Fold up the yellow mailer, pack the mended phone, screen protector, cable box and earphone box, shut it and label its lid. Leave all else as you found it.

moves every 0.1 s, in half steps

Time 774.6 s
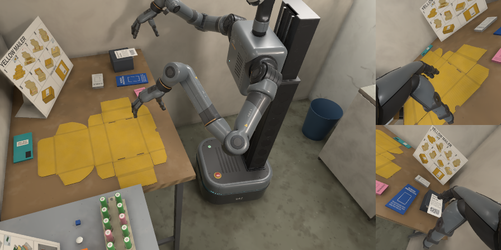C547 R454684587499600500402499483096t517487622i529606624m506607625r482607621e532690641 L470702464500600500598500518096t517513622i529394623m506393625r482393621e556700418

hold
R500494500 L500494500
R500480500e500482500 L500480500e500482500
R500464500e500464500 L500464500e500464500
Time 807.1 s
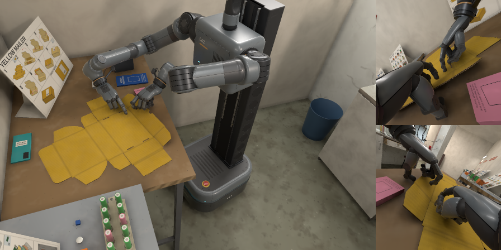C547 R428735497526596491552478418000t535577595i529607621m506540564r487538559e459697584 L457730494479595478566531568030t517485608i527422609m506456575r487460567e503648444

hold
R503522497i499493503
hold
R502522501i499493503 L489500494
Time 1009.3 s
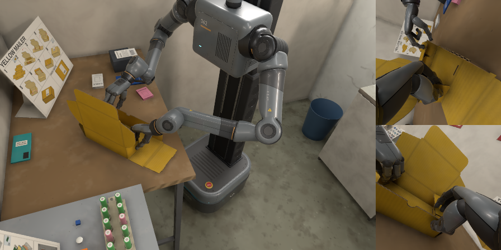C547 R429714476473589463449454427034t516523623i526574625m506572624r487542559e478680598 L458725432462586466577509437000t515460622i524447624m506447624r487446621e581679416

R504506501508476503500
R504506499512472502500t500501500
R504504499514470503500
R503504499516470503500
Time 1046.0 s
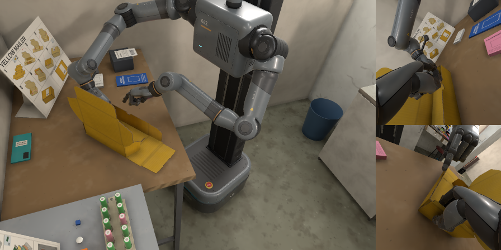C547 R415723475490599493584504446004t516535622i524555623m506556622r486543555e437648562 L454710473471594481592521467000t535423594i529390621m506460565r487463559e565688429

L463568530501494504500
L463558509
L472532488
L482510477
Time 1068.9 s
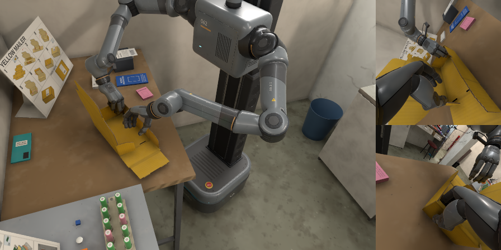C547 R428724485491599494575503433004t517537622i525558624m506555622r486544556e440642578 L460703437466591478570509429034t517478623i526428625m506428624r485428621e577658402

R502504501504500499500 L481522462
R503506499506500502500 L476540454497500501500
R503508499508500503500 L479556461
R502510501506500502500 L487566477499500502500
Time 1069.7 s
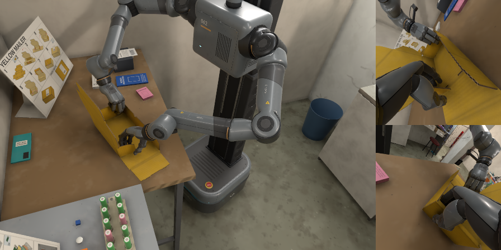C547 R429724484488599498574508434004t517536622i525558623m506555622r486543556e439641577 L455723427464590477570510429034t517478623i526428625m506428624r485428621e574663405

hold
Lt500495500i499506500m500505500r500505500
hold
Li499507499m500505500r500505500
Lt500496500i499507499m500505500r500505500
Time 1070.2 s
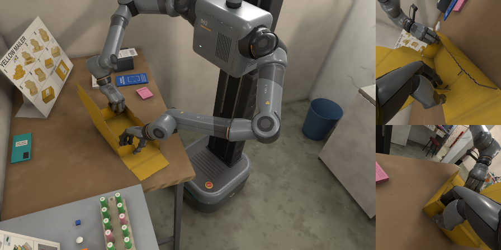C547 R429724484488599498574508434004t517536622i525558623m506555622r486543556e439641577 L455723427464590477570510429025t517474623i525434625m506432624r486432621e574663405

Lm500505500r500505500
Rt504527488m500495498 Lt500497500i500504500m500505500r501506500
Lt500496500i500503500m500505500r500501500
Lt500501500i500504500m500505500
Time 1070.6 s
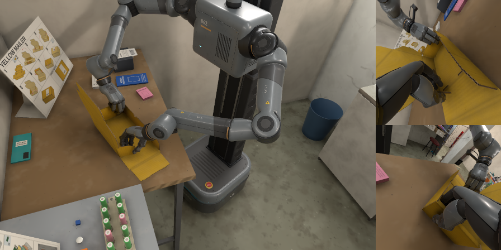C547 R429724484488599498574508434004t517537622i525558623m506555622r486543556e439641577 L455723427464590477570510429015t517471624i525440624m506439625r486436622e574663405

Lt500501500i500504500m500505500
L499502497500498500500i500504500m500505500
Li500504500m500505500
Li500504500m500505500
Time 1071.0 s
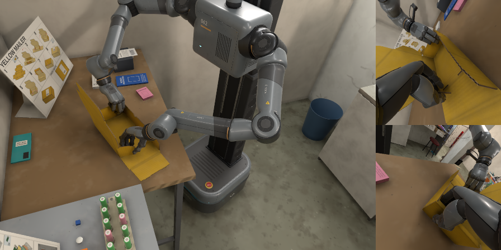C547 R429724484488599498574508434004t517537622i525558623m506555622r486543556e439641577 L455723427464590476570510429011t517473624i524445624m506445625r486435622e574664405

Lt501493499i500502499m500501499r500502499
Lt502481495i499507497m500503498r500504499
Lt503471490i499512494m500507496r500505498
Lt503472489i499512494m500510495r500506498
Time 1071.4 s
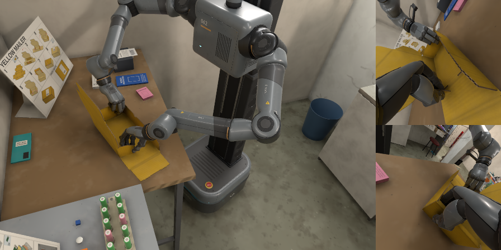C547 R429724484488599498574508434004t517537622i525558624m506555622r486543556e439641577 L455723427464590477570510429001t517465622i524452622m506444625r486435621e574664406

Li499511495m500514493r501507498
Lm500515493
Lt503476490i499511495
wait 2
R499512502 L499504502497502503500
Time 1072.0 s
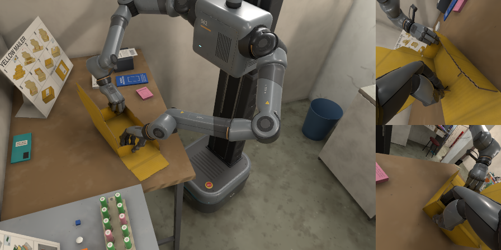C547 R429724484488599498575508434004t517537622i525558624m506556622r486543556e439641577 L455723428464590477570510429000t516465623i524453622m506445625r486437621e574664405

R499514502 L497506508494506504500
L498510512494508506500t504474489i499512495m500515493
L499512510491508508500
R501514504 L497516508494504506500t504474489i499513493
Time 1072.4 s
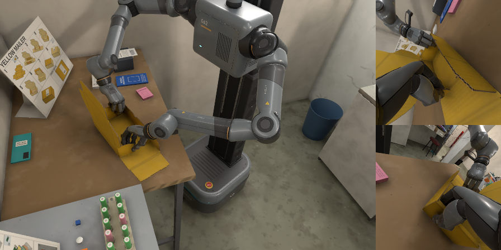C547 R429724484487599498575508434004t517537622i525558624m506555622r486543556e439642576 L455724430458587474565509424000t517464623i524452623m506448625r486441620e574665406

L495518503
L496514499500500500500
L497512497
hold
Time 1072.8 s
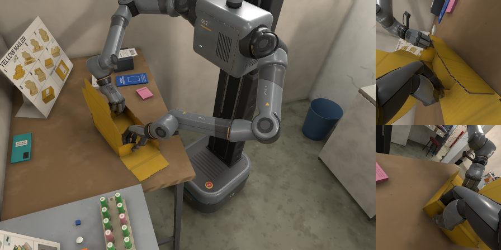C547 R429724484488599498574508434004t517537622i525558624m506555622r486543556e439642576 L454725431456586474564509424000t517464622i524452623m506448625r486442619e574666407

hold
R499518502
R499520502
hold
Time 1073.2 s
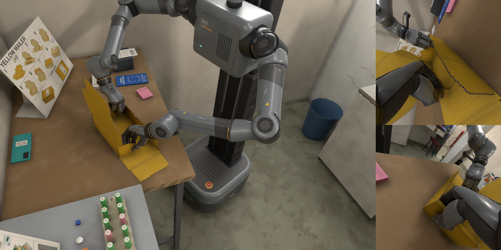C547 R429724484487599498574508434004t517537622i525558623m506555622r486543555e439642576 L454725431456586474564509424000t517464622i524452623m506448625r486442619e574666407

R501522504t502520492i499490496m500496498
Rt501507498i500496499m500499500
R499520504t500499500i500501500m500501500r500500501
R499514504502500494500t500499500i500502500m500502500
R499508504500500494500t500501500i500501500m500501500r500500501 L497512495
R498502506497500495500t500501500
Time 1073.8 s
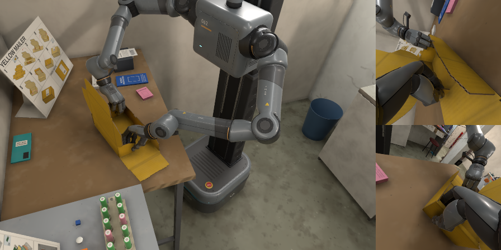C547 R429724484489599498575507434008t517534623i525560624m506557622r486543555e439642576 L454725431456586474564509424000t517464622i524452623m506448625r486442619e574666407

R496494505497502495500t500498499i500503500m500503500
R497484503497502495500t500490499i501511500m500511501r500500503
R497478501497500497500t500483500i502517500m500519501r500499505
R498486499i502520500m500520501r500499506 Lt503475490i499515493m500511494
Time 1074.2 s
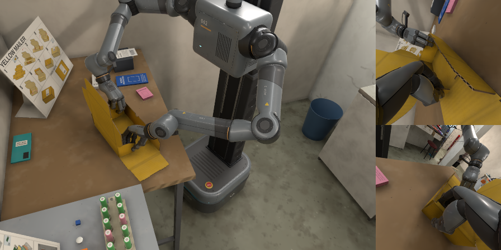C547 R429722485491600496574504433021t517528622i525568624m506565623r486543558e440640578 L454725431456586474564509424000t517464622i524452623m506448625r486442619e574666407

R499496497i501511500m500510501r500499505
Rt500497501i500501501m500502501r500499504
Ri500495501r500498504
hold
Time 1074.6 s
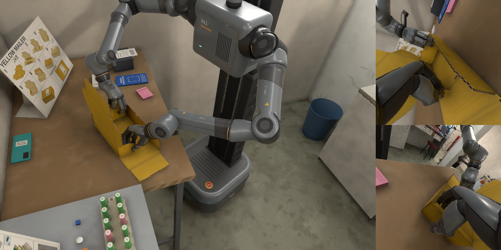C547 R429720485492600495575503433046t517517624i527579625m506578625r487541565e440640578 L454725431456586474564509424000t517464623i524452623m506448625r486442619e574666407

Rm500499500r500499502
R499502497
hold
hold
R496506494499510497500t500503500i500496500m500497500
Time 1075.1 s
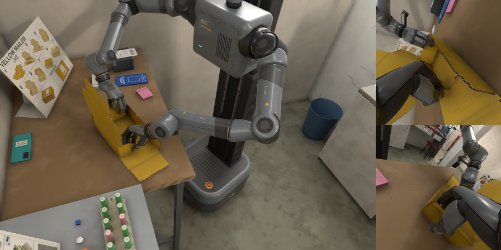C547 R429720484492600495574503433044t517517624i526577625m506577625r487540567e440640578 L454725431456586474564509424000t517464623i524452623m506448625r486442619e574666407

R491512489497518497500i500498499m500498499
R487514487496522499500t501513498i499493499m500494499r500500498
R489514488498520499500t500504500m500495500r500501500
R491514495498512499500t500503500i500496500r500500501
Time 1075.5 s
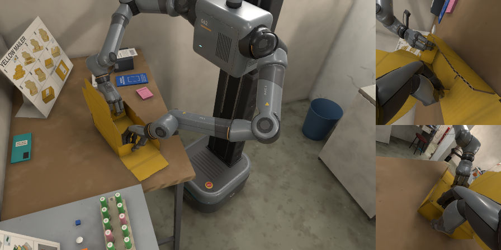C547 R428722482492600494563500423030t517525623i526571624m506571624r487541564e440641579 L454725431456586474564509424000t517464623i524452623m506448625r486442619e574666407

R494516498i500500501m500501500 L497512497
R493518502t500504499i500499500m500500499r500500501
Rt500507498i500497499m500497499r500500501
R492518504t500507499i500496499r500500501
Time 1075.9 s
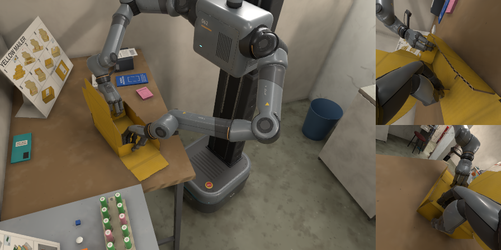C547 R428723482491599493563500422024t517529622i526570624m506569624r487541563e440642579 L454725431456586474564509424000t517464623i524452623m506448625r486442619e574666407

R492516506t500503500i500498500r500500501e497498495
Rt500502500i500497500m500498500r500500501
Rt500504500i500497500m500498500 Li499515492
R492512506501502496500t501505499i500496499m500497500r500499501
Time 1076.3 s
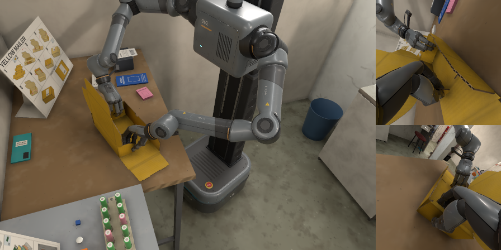C547 R427723482491599493563500423021t517530623i525568624m506568624r487542562e440641579 L454725431456586474564509424000t517464623i524452623m506448625r486442619e574666407

R492512506500502494500t501507498i500495499m500496499
R492510506498500493500t501508498i500495499m500496499r500499500
R492508504498500493500t501509498i500495499m500496499
R494506504498502493500t501510497
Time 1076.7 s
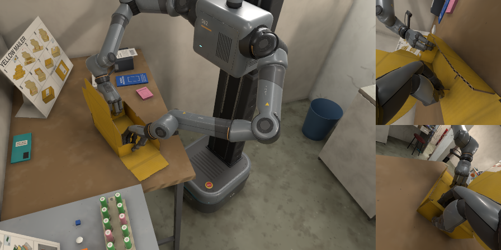C547 R427723482493599491563498423016t517532623i525565624m506564623r487542561e440641579 L454725431456586474564509424000t517464623i524452623m506448625r486442619e574666407

R495504503497502495500t501511497i500495499m500496499r500499500
R495504503497500495500t501513496m500496499r500499499
R497502501496500494500t501513496i500495499m500496499
R498500499496500494500t501514496i500495499m500495499
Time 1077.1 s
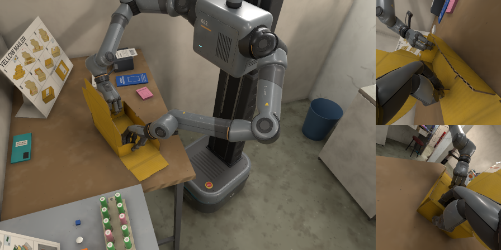C547 R427723482495599488563494423012t517534622i525563624m506562623r487542561e441641580 L454725431456586474564509424000t517464623i524452623m506448624r486442619e574666407

R499500497497500495500t501515495i500494499r500500499 L499512496
Rt501516494m500495498 Lt503475490i499516491
Rt502518494i500494499m500494498
Rt502519493i500494498m500494498
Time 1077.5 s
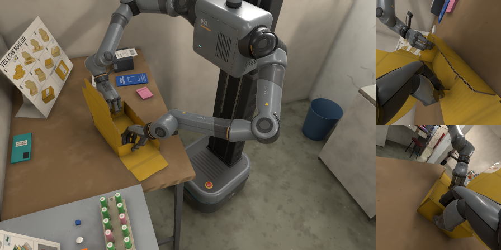C547 R427722482497599487563492423008t517535622i525560624m506560623r487542560e441642580 L454725431456586474564509424000t516465623i524453623m506449624r486442619e574666407

Rt502520493i500493498m500494498r500500499
Rt502521492i499492498m500493498
Rt502522491m500493497r500500499
Rt503524490i499491497m500492496
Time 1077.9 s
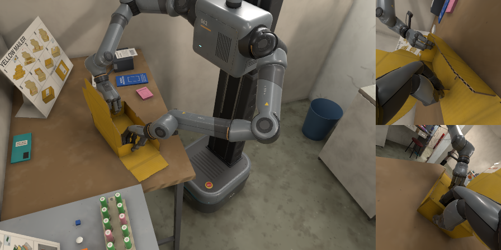C547 R427722482497599487563492423006t517536622i525559624m506559623r486543559e441642580 L454725431456586474564509424000t516465623i524452623m506449624r486442619e574666407

R499500496497500497500m500491496r500500499
R499500496496500494500t503525489i499490496m500491496
R499500496494502494500t503526488r500499498
R499500496494502494500t503528488m500491496
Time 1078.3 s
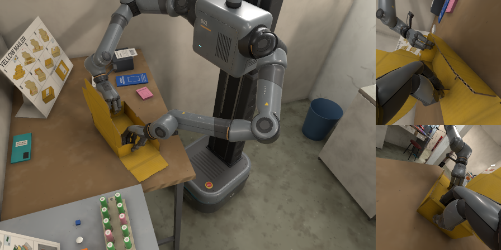C547 R427722482499599485563488423005t517537622i524558624m506558623r486543558e441643580 L454725431456586473564509424000t516465623i524452623m506449624r486442619e574666407

R499500496494500494500t504528487i499490496m500490495
R499500496493500496500r500500499
hold
hold
hold
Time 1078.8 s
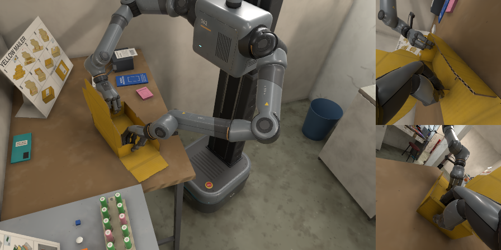C547 R427722482502598481563484424004t517537622i525558624m506558623r486543557e442644581 L454725430456586473564509424000t516465623i524452623m506449624r486442619e574666407

R501504496506502502500
R501508496513502506500
R501512496516500510500
R502516494514500509500
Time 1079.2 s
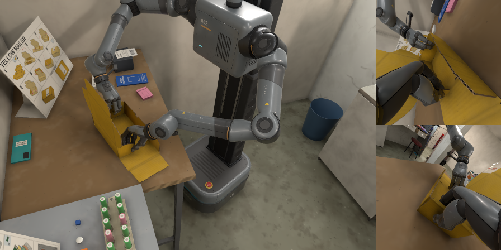C547 R427723482496599488563493423003t517538622i525558624m506558623r486543556e441642580 L454725430456586473564509424000t516465623i524452623m506449624r486442619e574666407

R503520497512500508500
R501524496509500505500t502521491i499492497m500493497
R501526496t501507497i500498499m500498499r500500501
R501528498504500499500t500499500i500501500m500501500r500501500
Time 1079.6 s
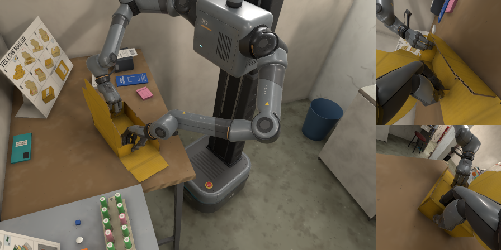C547 R427723482491599493563500422004t517537622i524557623m506557622r486543556e440641579 L454725430456586473564509424000t516465623i524452623m506449624r486442619e574666407

R501530498i500502501m500502501r500501500
Rt500500499i500503501m500503501r500500501 Lt505476490i499517490
Rt500502499i500502500m500502500
Rt500501499i500502500m500502500
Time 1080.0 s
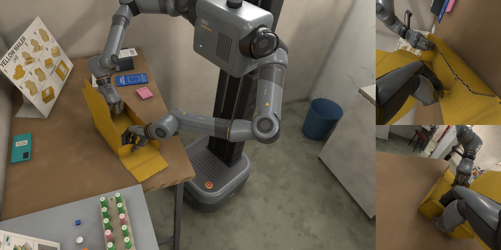C547 R427724481490599493563501423011t516532623i525560624m506560623r486543554e440642578 L454725430456586473564509424000t516465623i524453623m506449624r486442619e574666407

R498524506t500498500i500504500m500504501r500499506
Rt500496500i500505500m500505501r500498511
Rt501496501i500504501m500504501r500498513
Rr500499512
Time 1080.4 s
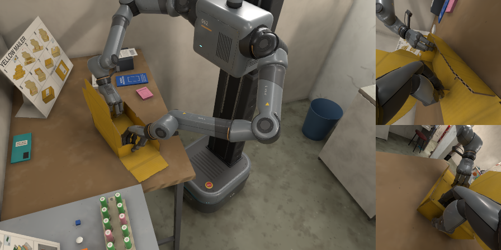C547 R428724481489599493563501423020t517528623i525565624m506565624r487541557e440642578 L454725430456586473564509424000t516465623i524453623m506449624r486442619e574666407

Rt500499501m500501501r500500512
Rr500500512
Rm500501500
Rr500501512
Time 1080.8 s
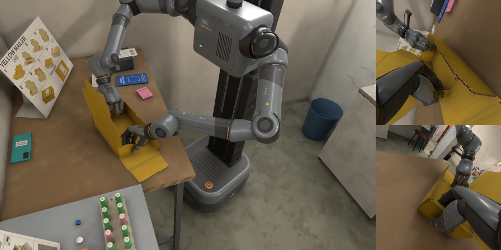C547 R427723481489599492563501422022t517527624i525566625m506566625r487540560e440641579 L454725430456586473564509424000t516465623i524453623m506449624r486442619e574666407

R498530506t500499500i500502500m500502500r500501513
Rt500496500i501505500m500505500r500502514
R499532504r500502515
Rr500503515
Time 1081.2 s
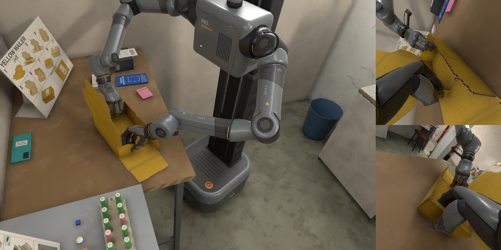C547 R427723481489599491563500422028t517525624i526569625m506569625r487539563e440641579 L454725430456586473564509424000t516465623i524453623m506449624r486442619e574666407

Rr500504516
Rr500505515
Rt500498500i500502500m500501500r500506515
Rt500495500i500504500m500504500r500506515
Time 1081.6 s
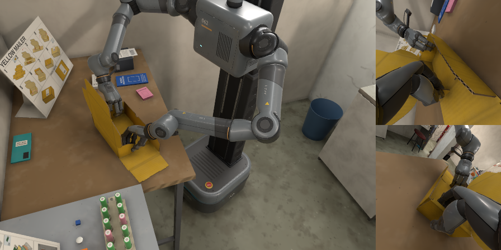C547 R427722481488599491563500422032t517523624i526571625m506571624r487538566e440641579 L454725430456586473564509424000t516465623i524453623m506449624r486442619e574666407

R502536501509498492500r500506514
R502536501r500506514
Ri500501500
Rr500506513
Rt500499500i500502500m500501500
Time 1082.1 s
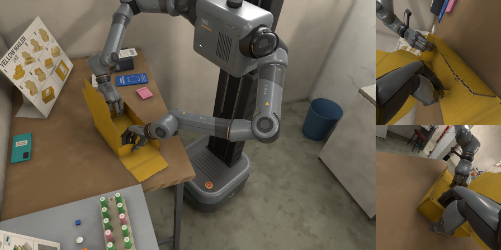C547 R427722481489599490563500422040t517518624i526575625m506575625r487539566e440641579 L454725430456586473564509424000t516465623i524453623m506449624r486442619e574666407

R501528503
R501520503t500498500i500502500m500502500
R502512501r500505511
R503502499t500498500i500501500m500502500r500505510
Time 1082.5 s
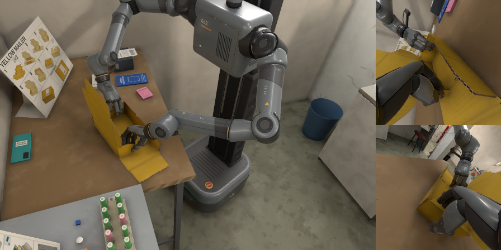C547 R427721482490599492563500422043t516517624i526577625m506577625r487541570e440640580 L454725430456586473564509424000t516465623i524453623m506449624r486442619e574666407

R503486499i500501500r500503508
R503472499r500501505
R498474499r500497495e496478499
Rr500495491e497486497
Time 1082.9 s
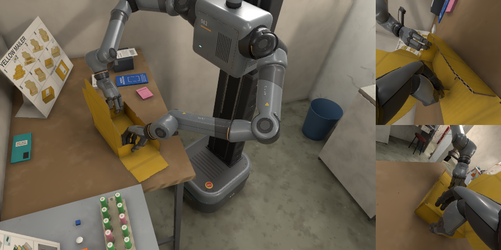C547 R427717482491599494564501423045t516516624i526578625m506578625r487542575e440637579 L454725430456586473564509424000t516465623i524453623m506449624r486442619e575666407

Rr500496491
Rr500499494 L500510500
hold
hold
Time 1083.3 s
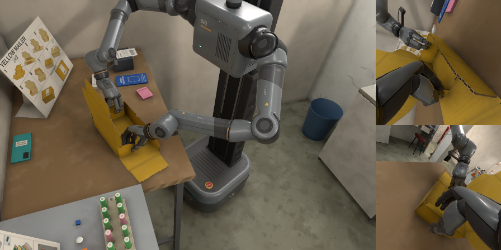C547 R427717482492599494564501423045t516516624i526578625m506578625r487540567e440637579 L454725430457586473564509424000t516465623i524453623m506449624r486442619e574666407

hold
hold
Lt505476491i499518490
hold
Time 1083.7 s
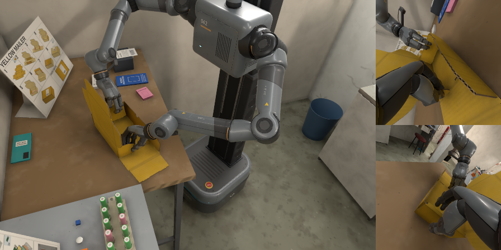C547 R427717482492600494563501423045t516516624i526578625m506578625r487540567e440637579 L454725430457586473564509424000t517465623i524453623m506449624r486442619e574666407

R500500500
hold
R499480496501508498500t500495500i501505500m500505500 L501508498t502487496i499509495m500505497
R502446488502520494500t500493500i501507500m500507500 L501502498t500499500i500499500m500500501
R512436466503528492500 L501496498t500501500m500499500r500499500
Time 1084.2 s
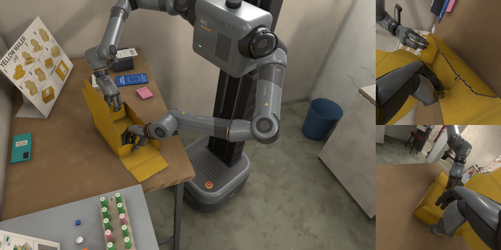C547 R427713482493600495560501420050t516513624i527580625m506580625r487540567e440634581 L454725430457586474564509424000t517466623i524452623m506449624r486442619e574666407

R523458438503530492500 L501494498t500501500i500499500m500499500r500498500
R530494424500532494500 L500488500t500502500i500499500m500498499r500497500
R531530428500532494500 L503478503t500502500i500498500m500497500r500497500
R524558449500530494500 L509452505t500504499i501494500m500494499r500495500
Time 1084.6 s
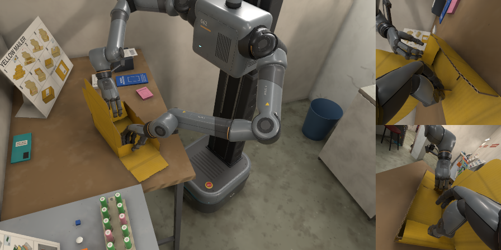C547 R433709467498600498537499407059t516509624i527584625m506585625r487540567e438637574 L454722430457586474564509424004t516469623i524450623m506446625r486439619e575665406

R512582477500526494500 L517420506503500499500t500509500i501485501m500488500r499489501
R503588497499520496500 L524414504506496494500t500514500i502481501m500484500r499485501
R501582504 L530432493516492484500t500514500i502481501m500487500r499487501
R501566504 L537454483522490478500t500508500i501487501m500488500r499490501
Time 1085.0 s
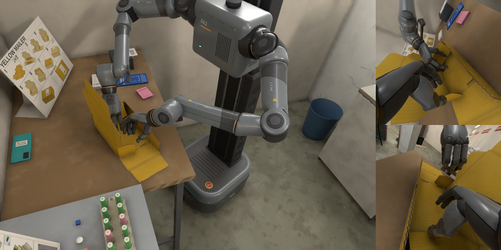C547 R435723463501600498523498403059t516509624i527584625m506585625r487540567e438647570 L459707431460589476566509426030t516479623i525433624m506432624r485426620e579656401

R500550500 L546470476525488477500t500502500r500496500
R500530500t501499500 L554484472525488477500r500500501
R500530506t499502500 L558498471525488477500i500499500r500502500
Rt500503500 L556506471525488477500r500502500
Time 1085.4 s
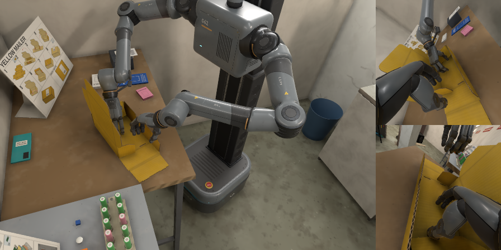C547 R435729463500600499523499403062t517506623i527584625m506585624r487540567e439649568 L472702426479597492575511435044t516484623i526424625m506423624r485421621e586647399

R499530508499500497500t500504500 L554512472525488475500
Rt500505500 L553516476525488475500
Ri500501500m500501501 L552516478523488476500e525480500
Rt500506501 L540512482519490481500
